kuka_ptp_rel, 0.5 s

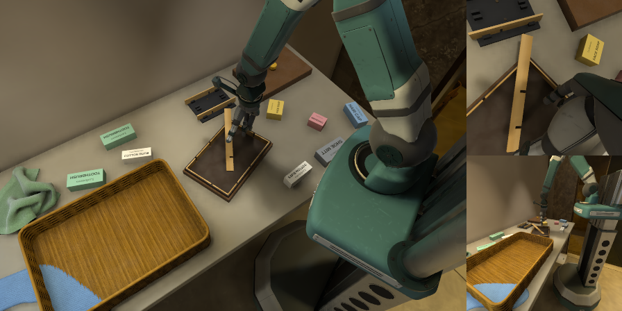R joints 8 32 129 20 83, 433 -14 911, 0 60 -80, -1 -80 -60, 55, tips 20 0 126, 18 97 126, 6 43 72. Torso joints 714. Base. Camera 125 486 1704, 30 -46 -84, -84 -55 0

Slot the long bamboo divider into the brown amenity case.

PTP_REL {A1 0.04, A2 0.11, A3 -0.25, A4 0.37, A5 0.21}
GRIP(69.9)
SET_thumb({thumb_x 0.0, thumb_y 4.8, thumb_z 1.1})
SET_index({index_x -0.4, index_y -5.9, index_z 1.1})
